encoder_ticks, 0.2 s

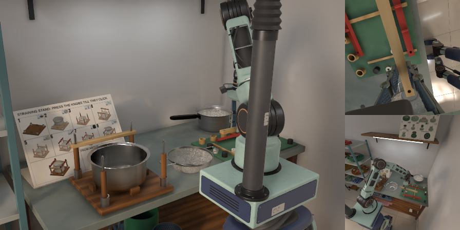R joints 17 33 -29 103 23 51 33, 412 -297 1000, 0 4 -100, -100 1 0, 23. Torso joints 425. Base. Camera -656 798 1551, 77 -55 -32, -58 -82 1
2237,2427,1715,3217,2307,2631,2428,23,425,0,0,2048

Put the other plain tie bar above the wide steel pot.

2159,2362,1704,3298,2285,2610,2491,0,425,0,0,2048
